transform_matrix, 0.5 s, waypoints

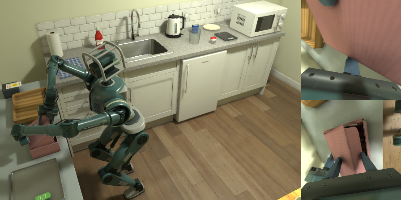R 459 22 946, 37 0 -93, -93 0 -37, 57. L 589 42 882, -4 -56 -83, -5 83 -56, 0. Base. Camera 390 1397 2000, -35 -73 -59, -90 44 0
right matrix: -0.002 -0.929 0.369 0.459 -1.000 0.002 0.000 0.022 -0.001 -0.369 -0.929 0.946; gripper: 0.057
left matrix: -0.998 -0.045 -0.041 0.589 -0.014 0.827 -0.563 0.042 0.059 -0.561 -0.826 0.882; gripper: 0.000
base: 0.000 0.000 0.000

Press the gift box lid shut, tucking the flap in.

right matrix: -0.008 -0.927 0.376 0.458 -1.000 0.008 -0.002 0.021 -0.001 -0.376 -0.927 0.938
left matrix: -0.998 -0.046 -0.045 0.588 -0.012 0.827 -0.562 0.042 0.063 -0.561 -0.826 0.881
